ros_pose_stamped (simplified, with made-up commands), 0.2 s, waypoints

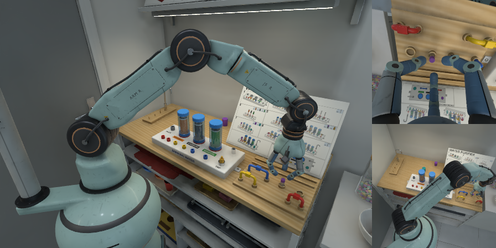R -95 -605 84, 1 0 -100, 93 35 1, 35, tips 0 -26 147, 22 13 147, -22 13 146. Base. Camera -599 -226 591, 87 -9 -48, -13 -99 -5
pose: {position: {x: -0.0952, y: -0.6053, z: 0.0841}, orientation: {x: 0.568, y: 0.823, z: 0.003, w: 0.002}}
gripper: {position: 0.0350}
thumb: {thumb_x: 0.0000, thumb_y: -0.0256, thumb_z: 0.1468}
index: {index_x: 0.0219, index_y: 0.0127, index_z: 0.1465}
middle: {middle_x: -0.0222, middle_y: 0.0127, middle_z: 0.1463}
base: {forward: 0.0000, left: 0.0000, turn_left: 0.000}

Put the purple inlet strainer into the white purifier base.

pose: {position: {x: -0.0971, y: -0.6098, z: 0.0826}, orientation: {x: 0.568, y: 0.823, z: -0.002, w: 0.004}}
gripper: {position: 0.0354}
thumb: {thumb_x: 0.0000, thumb_y: -0.0254, thumb_z: 0.1468}
index: {index_x: 0.0220, index_y: 0.0128, index_z: 0.1465}
middle: {middle_x: -0.0229, middle_y: 0.0136, middle_z: 0.1464}
base: {forward: 0.0002, left: 0.0000, turn_left: 0.000}
